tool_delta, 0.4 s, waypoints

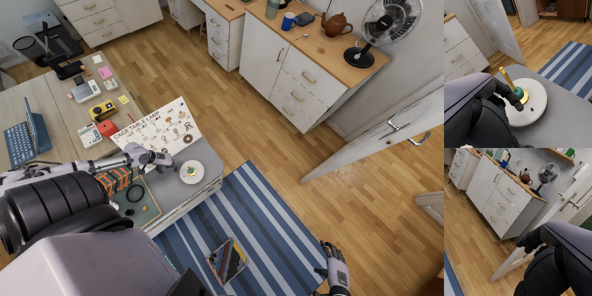R 428 850 -155, 6 97 23, 39 -23 89, 96, tips 15 -12 123, 26 106 124, 5 106 125, -16 106 122, -40 102 103. L -290 878 237, -7 97 -24, -95 -13 -27, 33, tips 15 -14 124, 23 -80 126, 5 -43 74, -11 -40 66, -27 -38 59. Base. Head 44 67. Camera 1008, 0 92 39, 100 0 0

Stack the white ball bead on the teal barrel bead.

R500500500500500500500t500500500i500500500m500500500r500500500l500500500 L545588519483492551501t500500500i500500500m500500500r500500500l500500500 B500500500
